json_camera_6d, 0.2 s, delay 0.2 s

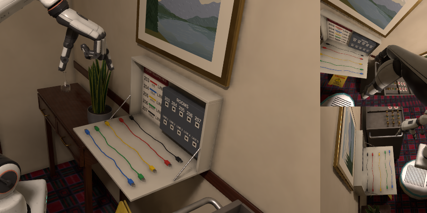R -240 -136 1047, -7 89 44, 96 -5 27, 97, tips 21 -16 175, 22 143 178, 8 61 108, -14 57 99, -30 54 89. Base. Camera 821, 7 -89 -44
{"arm": {"position": [-0.240, -0.136, 1.047], "rotation": [-0.262, -0.444, 0.857, 0.962, -0.053, 0.266], "gripper": 0.097, "thumb": [0.021, -0.016, 0.175], "index": [0.022, 0.143, 0.178], "middle": [0.008, 0.061, 0.108], "ring": [-0.014, 0.057, 0.099], "little": [-0.030, 0.054, 0.089]}, "base": [0.000, 0.000, 0.000]}

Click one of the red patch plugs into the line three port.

{"arm": {"position": [-0.203, -0.147, 1.061], "rotation": [-0.331, -0.294, 0.897, 0.944, -0.107, 0.313], "gripper": 0.073, "thumb": [0.022, 0.003, 0.176], "index": [0.022, 0.127, 0.178], "middle": [0.009, 0.062, 0.106], "ring": [-0.014, 0.057, 0.094], "little": [-0.030, 0.055, 0.084]}, "base": [0.000, 0.000, 0.000]}
